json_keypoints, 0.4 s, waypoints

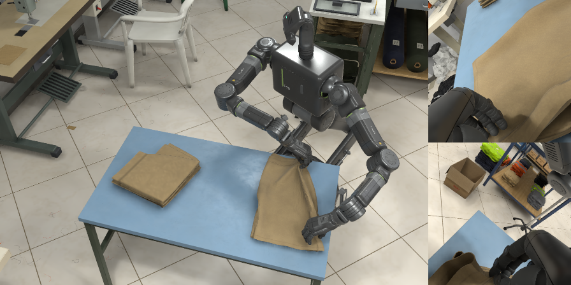R 288 229 72, -3 4 -100, -61 79 5, 0, tips 14 52 119, 22 57 125, 5 59 126, -13 51 122, -28 53 109. L 507 500 25, 0 0 -100, -71 71 0, 26, tips 15 -26 124, 21 -67 125, 4 -67 125, -13 -68 122, -28 -70 110. Base. Camera 1492 1056 1565, -47 -54 -70, -75 66 -1
{"right": {"points": [291.9, 224.0, 192.1, 294.5, 220.6, 71.8, 282.3, 236.5, 72.7], "thumb": [14.0, 51.6, 119.4], "index": [21.9, 56.9, 125.3], "middle": [4.7, 59.0, 126.2], "ring": [-12.9, 50.9, 121.6], "little": [-27.7, 53.1, 109.0]}, "left": {"points": [507.0, 500.0, 144.7, 490.5, 516.4, 24.8, 522.7, 484.1, 24.6], "thumb": [14.8, -26.4, 124.4], "index": [21.0, -67.0, 125.5], "middle": [3.7, -66.9, 125.5], "ring": [-12.8, -67.6, 122.0], "little": [-27.8, -69.8, 109.5]}, "base": [0.0, 0.0, 0.000]}

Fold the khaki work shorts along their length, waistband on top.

{"right": {"points": [291.8, 223.9, 192.2, 294.4, 220.5, 71.9, 282.2, 236.4, 72.9], "thumb": [21.2, 79.2, 101.1], "index": [19.7, 34.3, 113.8], "middle": [5.1, 43.7, 118.6], "ring": [-12.8, 50.9, 121.4]}, "left": {"points": [508.4, 500.9, 160.9, 491.8, 517.4, 41.0, 524.2, 484.9, 40.8], "thumb": [15.0, -26.0, 124.4], "index": [20.9, -66.6, 125.4], "middle": [3.7, -66.4, 125.4], "ring": [-12.7, -67.1, 121.9], "little": [-27.8, -70.2, 109.5]}, "base": [0.1, -0.1, 0.000]}
